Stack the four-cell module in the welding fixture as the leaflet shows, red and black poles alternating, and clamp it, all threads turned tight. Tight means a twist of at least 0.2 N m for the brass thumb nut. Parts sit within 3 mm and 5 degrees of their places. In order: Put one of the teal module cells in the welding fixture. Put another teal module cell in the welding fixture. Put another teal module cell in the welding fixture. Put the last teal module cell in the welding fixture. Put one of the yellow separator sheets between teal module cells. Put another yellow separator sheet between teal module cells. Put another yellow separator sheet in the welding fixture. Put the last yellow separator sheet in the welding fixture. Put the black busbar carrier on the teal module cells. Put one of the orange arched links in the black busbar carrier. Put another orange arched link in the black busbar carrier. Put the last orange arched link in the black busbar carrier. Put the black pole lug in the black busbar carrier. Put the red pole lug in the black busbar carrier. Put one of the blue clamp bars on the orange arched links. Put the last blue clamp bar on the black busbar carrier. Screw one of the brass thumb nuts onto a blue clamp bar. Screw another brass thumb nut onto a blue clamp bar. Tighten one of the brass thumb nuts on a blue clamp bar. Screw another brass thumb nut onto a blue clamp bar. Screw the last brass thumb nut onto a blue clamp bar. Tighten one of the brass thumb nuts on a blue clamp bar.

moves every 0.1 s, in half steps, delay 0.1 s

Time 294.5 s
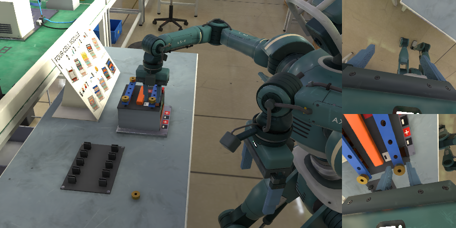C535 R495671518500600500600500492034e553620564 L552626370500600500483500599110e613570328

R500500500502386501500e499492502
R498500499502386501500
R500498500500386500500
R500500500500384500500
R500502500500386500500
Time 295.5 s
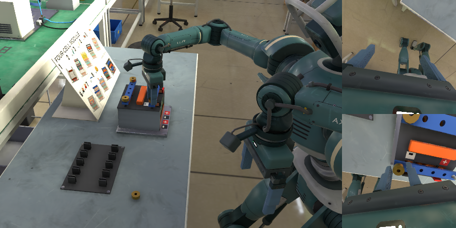C535 R494671518500600499457501590034e553620564 L552626370500600500483500599110e613571328

R500500500502386501500
R501502498500386500500
R500500500500386500500
R500500500500386500500
R500498500500386500500
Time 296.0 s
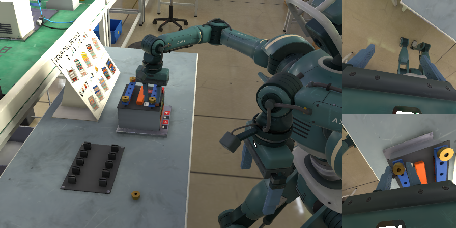C535 R495671518500600500400500509034e553620564 L552626370500600500483500599110e613571328

R500500500500386500500e497492500
R500500500502386501500
R500498500502386501500
R500500500500384500500
R500502500500386500500
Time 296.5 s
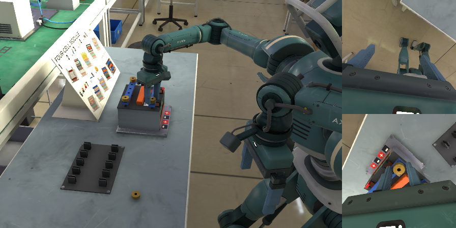C535 R495671518500600500434500425034e553619564 L552626370500600500483500599110e613571328

R500500500500386500500
R500500500500386500500
R500500500500392500500
R500500500502432501500
hold
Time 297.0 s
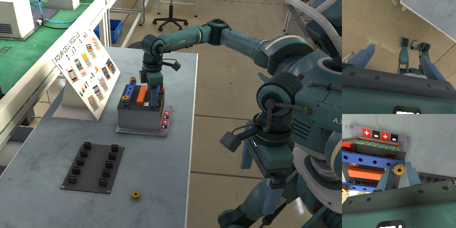C535 R495671518500600500539500408034e553620564 L552626370500600500483500599110e613571328

R502500501500496500500
hold
R500500500
R498500499500508500466
R500500500500546500500e500494500
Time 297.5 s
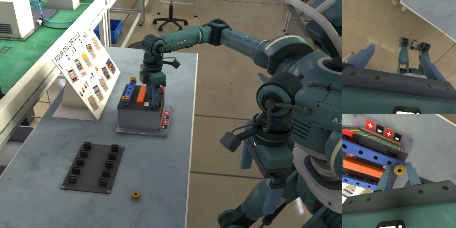C535 R495671518500600500550500413034e553620564 L552626370500600500483500599110e613571328

R500500500500590500500
R499500502500610500500
R499500502500614500500
R499500502500616500500
R499500502498616499500e497494500
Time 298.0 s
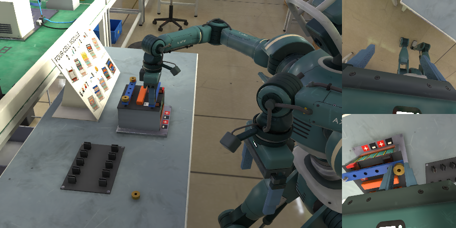C535 R495671518500600500479500402024e553620564 L552626370500600500483500599110e613570328

R499500502498616499500
R499500502500616500500
R499500502500614500500
R499500502500614500500
R497500503500616500500
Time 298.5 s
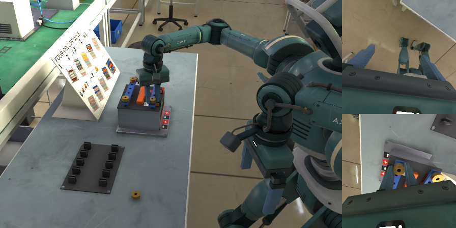C535 R495671518501600500405501469024e553620564 L552626370500600500483500599110e613571328

R497500503500616500500
R497500503500614500500
R499500502498614499500e503494503
R499500502497614500500
R499500502500614500500
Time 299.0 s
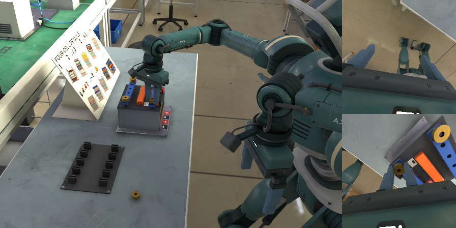C535 R495671518500600500425500567024e553620564 L552626370500600500483500599110e613571328

R500500503500616500500
R500500503500614500500
R500500503500614500500
R500500503498616499500
R500500503498614499500e500492503
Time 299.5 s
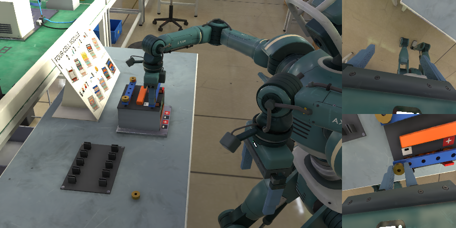C535 R495671518500600500509500600024e553620564 L552626370500600500483500599110e613571328

R500500503500614500500
R500500503500616500500
R500500503500616500500
R499500502500614500500
R499500502500614500500
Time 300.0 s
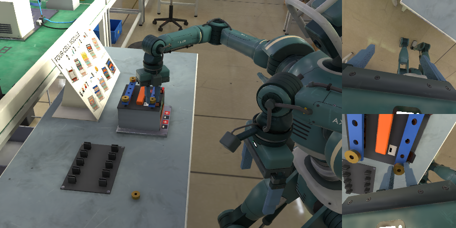C535 R495671518500600500595500532024e553620564 L552626370500600500483500599110e613571328

R499500502500614500500
R499500502500600500510
R499500502499522502500
R500500500499440502500e503494503
R500500500500396500500
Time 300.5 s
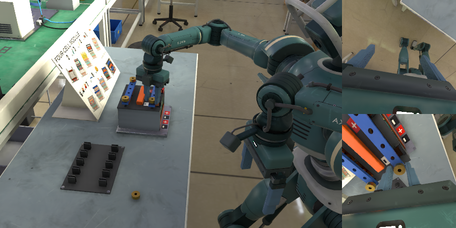C535 R494671518500600501590501457034e553620564 L552626370500600500483500599110e613571328

R500500500500384500500
R500502500500384500500
R500500500500386500500
R500500500502386501500
R500500500502386501500
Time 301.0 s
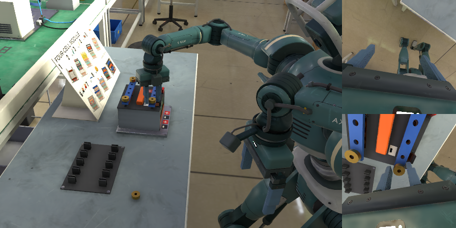C535 R495671518500600500585500553034e553620564 L552626370500600500483500599110e613571328

R500500500500386500500e502496501
R500500500500386500500
R500500500500386500500
R500500500502386501500
R498500499500386500500
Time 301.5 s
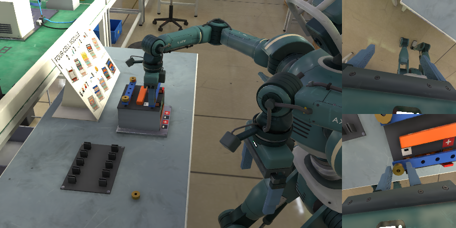C535 R495671518500600500508500600034e553620564 L552626370500600500483500599110e613570328

R500500500500386500500
R500500500500386500500e499492502
R500500500500386500500
R500498500499386502500
R501498498499386502500
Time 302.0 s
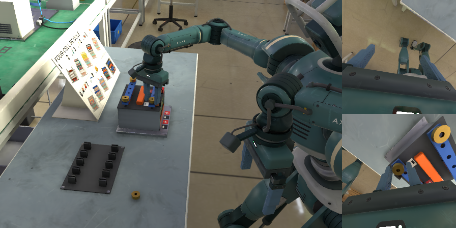C535 R494672518501600500412501548034e553619564 L552626370500600500483500599110e613571328

R500500500502386501500
R500500500502386501500
R500500500500386500500
R500500500500386500500e500496500
R500502500500386500500
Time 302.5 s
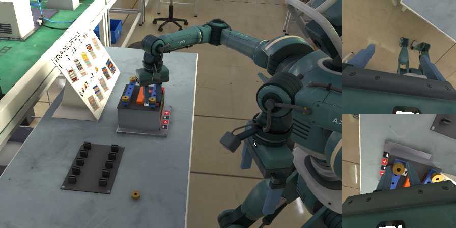C535 R494671518500600500409500458034e553620564 L552626370500600500483500599110e613571328

R500500500502386501500
R500500500502386501500
R500500500500386500500
R502500501500386500500
R500500500500392500500e502496501
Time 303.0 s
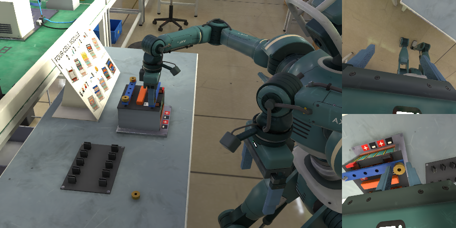C535 R495671518500600500500500400034e553620564 L552626370500600500483500599110e613571328

R500500500502432501500
R500500500502474501500
hold
hold
R500500500498548499466
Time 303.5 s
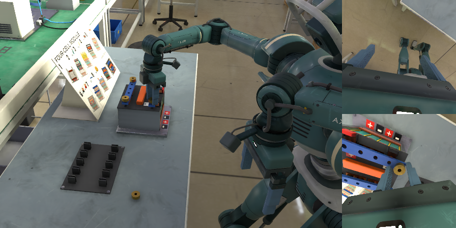C535 R495671518500600500550501413034e553619564 L552626370500600500483500599110e613570328

R500500500498594499500
R500500500500614500500
R499500502501614498500
R499500502500614500500e497494500
R499500502500614500500
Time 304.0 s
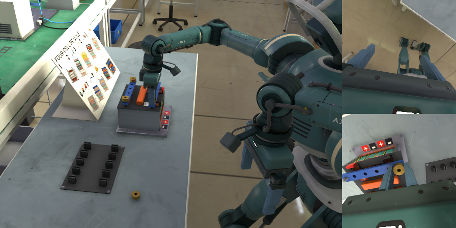C535 R495671518500600500478500402024e553620564 L552626370500600500483500599110e613570328

R499500502500614500500
R499500502500614500500
R499500502500614500500
R499500502500614500500
R499500502498614499500
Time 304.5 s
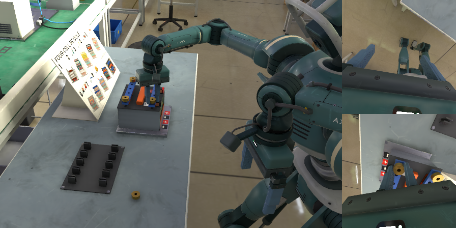C535 R495671518500600500409500460024e553620564 L552626370500600500483500599110e613571328

R499500502498614499500e502496501
R499500502500616500500
R499500502500614500500
R499500502500614500500
R499500502498614499500
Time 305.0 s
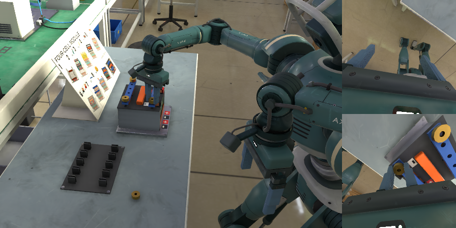C535 R495672518500600500425500567024e553620564 L552626370500600500483500599110e613571328

R499500502498614499500
R497500503500614500500e503496503
R499500502500616500500
R499500502500616500500
R499500502500616500500
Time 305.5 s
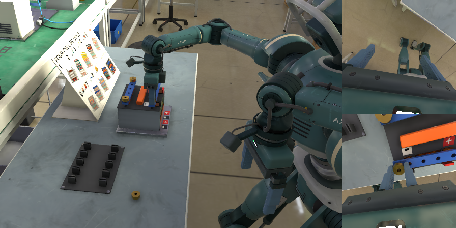C535 R495672518500600500519500598024e553620564 L552626370500600500483500599110e613570328

R499500502498614499500
R499500502498614499500e500494503
R500500503500614500500
R500500503500616500500
R500500503500616500500
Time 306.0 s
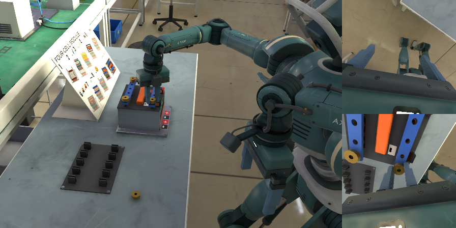C535 R495672518500600500594500533024e553620564 L552627370500600500483500599110e613571328

R500500503500614500500
R499500502500598500510
R500500503500522500500
R500500500500438500500
R500500500500394500500e502494501
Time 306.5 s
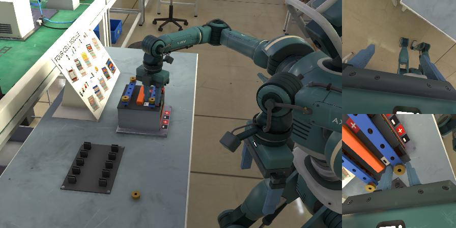C535 R495672518500600501590500456034e553620564 L552626370500600499483500599110e613571328

R500500500500386500500
R500500500500386500500
R500502500500386500500
R498500499500384500500
R500500500500386500500
